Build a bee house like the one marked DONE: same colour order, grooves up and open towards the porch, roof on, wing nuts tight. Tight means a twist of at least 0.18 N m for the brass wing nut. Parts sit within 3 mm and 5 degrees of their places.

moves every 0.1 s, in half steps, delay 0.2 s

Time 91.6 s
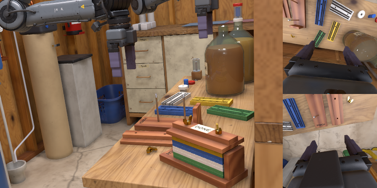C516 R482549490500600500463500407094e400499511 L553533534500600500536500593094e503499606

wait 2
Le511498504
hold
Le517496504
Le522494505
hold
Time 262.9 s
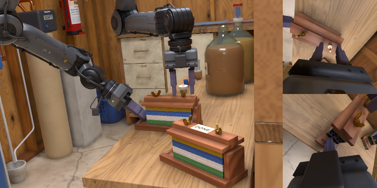C516 R495590500574566485532447422000e408502461 L525569485500600500600500496042e483515565

L500500500500384500500
L500500500500384500500
L498500500500384500500
L500500500500384500500
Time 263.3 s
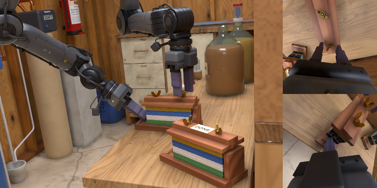C516 R495590500574566485532447422000e408502461 L525569486500600500565500576042e488515568

L500500502500384500500
L500500500500384500500
L500500500500384500500e536500496
L500500502500384500500
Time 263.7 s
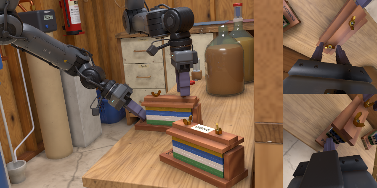C516 R495590500574566485532447422000e408502461 L525569485500600500481500598042e493515569

L500500502500384500500
L498500500500384500474
L500500500500384500500
L500500500500392500460
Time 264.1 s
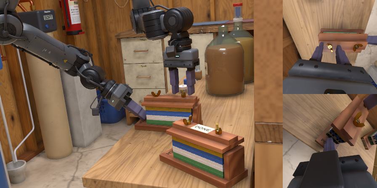C516 R495590500574566485532447422000e408502461 L525569486500600499412500547042e500515568

L500500500500434500460
L500500500500478500460
L500502502502498500469
L500500500
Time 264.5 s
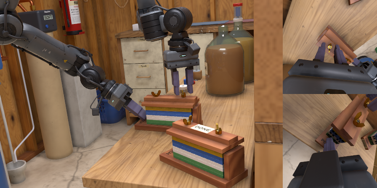C516 R495590500574566485532447422000e408502461 L525569485500600499401500485024e506515566

hold
L500500500
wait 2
L500500500500550502500
L500500500500600502500
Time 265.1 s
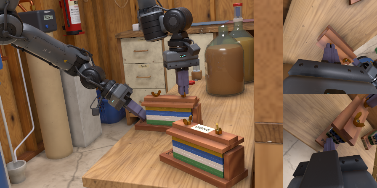C516 R495590500574566485532447422000e408502461 L525569485501600500401501485003e507515566

L500500500500616500500
L500500500500616500500
L500500500500616500500
L500500500500616500500
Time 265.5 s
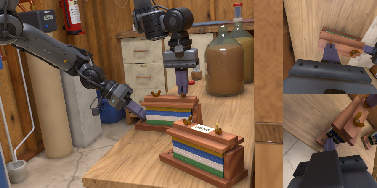C516 R495590500574566485532447422000e408502461 L525569485500600500410500544003e502515567

L500500500500616500500
L500500500500616500500
L500500500500616500500
L500500500500618500500
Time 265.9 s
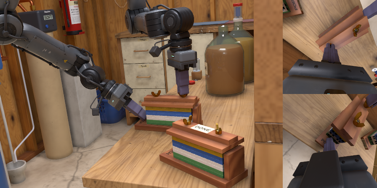C516 R495590500574566485532447422000e408502461 L525569486500600500478500598003e495515569

L500500500500616500500
L500500500500616500500
L500500500500616500500
L500500500500616500500
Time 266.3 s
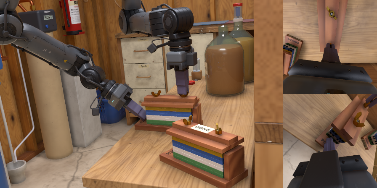C516 R495590500574566485532447422000e408502461 L525569486500600500563500578003e489515568

L500500500500618500500
L500500500500616502500
L500500500500616502500
L500500500500616500500
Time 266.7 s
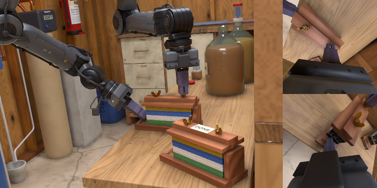C516 R495590500574566485532447422000e408502461 L525569486500600500600500499003e484515566

L500500500500616500500
L500500500500616500500
L500500500500616500500
L500500500500616500500
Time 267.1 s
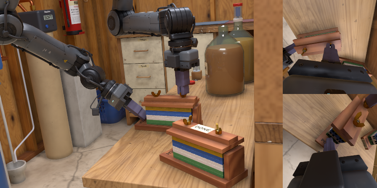C516 R495590500574566485532447422000e408502461 L525569486500600500562500422003e479515562

L500500500500616500500
L500500500500618500500
L500500500500618500500
L500500500500616500500
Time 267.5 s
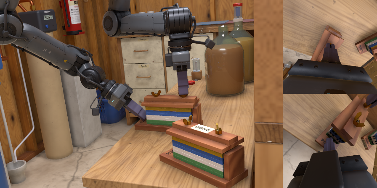C516 R495590500574566485532447422000e408502461 L525569486500600500478500403003e476515556

L500500500500616500500e489500472
L500500500500608500539
L500500500500566500500
L500500500500522500500
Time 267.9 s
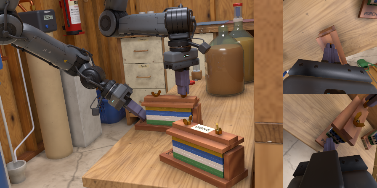C516 R495590500574566485532447422000e408502461 L525569485500600500410500457003e473515549

hold
hold
hold
L500500500500492500500
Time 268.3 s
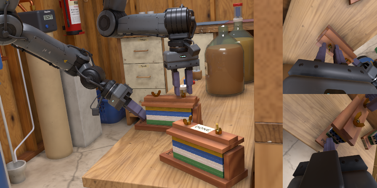C516 R495590500574566485532447422000e408502461 L525569485500600500401500486027e473515546

L500500502500450500500
L500500502500406500500
L500500502500386500500
L500500500500384500500
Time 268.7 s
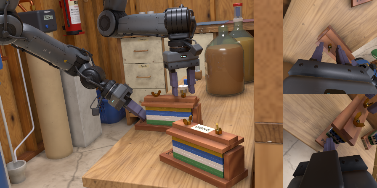C516 R495590500574566485532447422000e408502461 L525569485500600500405500470042e473515548

L500500500500384500500
L500500500500384500500
L500500502500384500500
L500500502500384498500
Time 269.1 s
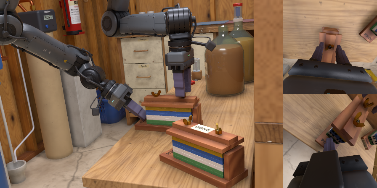C516 R495590500574566485532447422000e408502461 L525569485500600500453500412042e476515555

L500500500500384498500
L500500500500382500500
L498500500500384500500
L499500502500384500474
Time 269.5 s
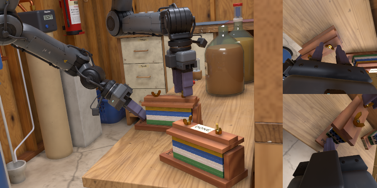C516 R495590500574566485532447422000e408502461 L525569485500600500539500408042e479515562

L500500502500384500500
L500500500500392500460
L500500500500434500460
L500500502500478500460
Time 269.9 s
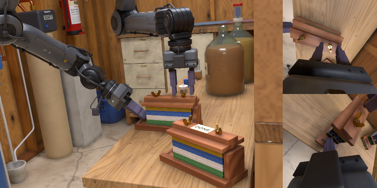C516 R495590500574566485532447422000e408502461 L525569486500600500599500485042e483515566

L500500500500498500463
hold
hold
L500500500500500500500
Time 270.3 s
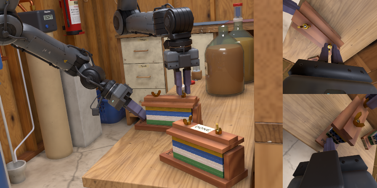C516 R495590500574566485532447422000e408502461 L525569486500600500599500515015e485515567

hold
hold
L500500500500544500500
L500502500500590500500
L500502500500604500500
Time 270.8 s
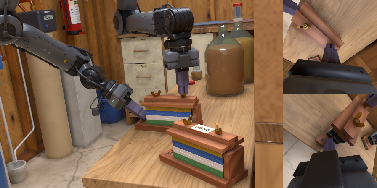C516 R495590500574566485532447422000e408502461 L525569486500600500599500510003e485515567

L500502500500604500500
L500504500500604500500
L500504500500604500500
L500504500500606500500
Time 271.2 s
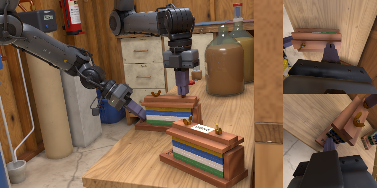C516 R495590500574566485532447422000e408502461 L525569486500600500577500436003e481515564

L500504500500604500500
L500504500500604500500
L500504500500604500500
L500504500500606500500
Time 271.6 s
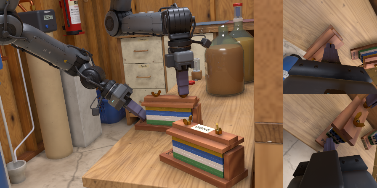C516 R495590500574566485532447422000e408502461 L525569486500600500508500400003e478515559

L500504500500602500500
L500504500500580500500
L500504500500556500500
L500504500500532500500
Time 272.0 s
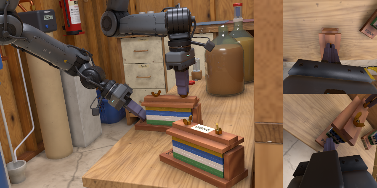C516 R495590500574566485532447422000e408502461 L525569486500600500438500422003e475515553

hold
hold
L500502500500504500527
L500500500
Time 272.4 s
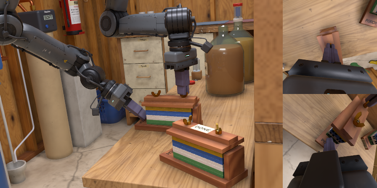C516 R495590500574566485532447422000e408502461 L525569486500600500425500434003e474515551

hold
hold
hold
hold
hold
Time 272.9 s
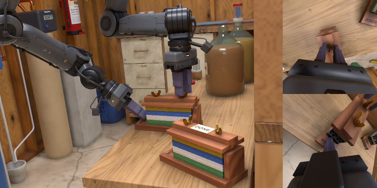C516 R495590500574566485532447422000e408502461 L525569485500600500424500435030e474515551

hold
R496498501 L499486506500496500500
R490482502 L499472513500488500500
R475454506 L495460532500468500500
R461436507 L496454552500446500540
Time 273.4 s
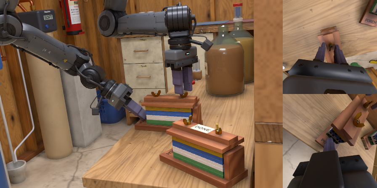C516 R494590500573567485532447422000e408502461 L525567486500600500425500434030e473515550

R463446509 L495468575502426500540
R475464506 L495488587502414500540
R491482504 L498498589500414500540
L496500581500422500526
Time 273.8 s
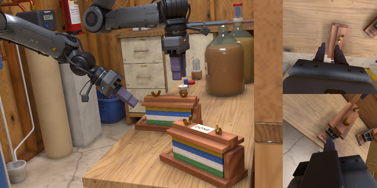C516 R487578501573567485533447422000e399497458 L524559499500600500463500407039e461511552

L497500556500442500500
L500500535502464500500
R501500498 L502500516502484500500
hold
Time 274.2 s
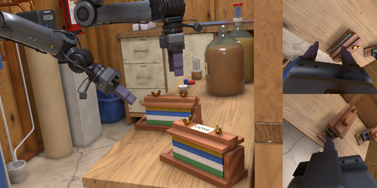C516 R486577502573567485533447421000e398496458 L523559514500600500511500401072e451505560

hold
hold
R488500501
R473500500500500500540
R455502500500500500540
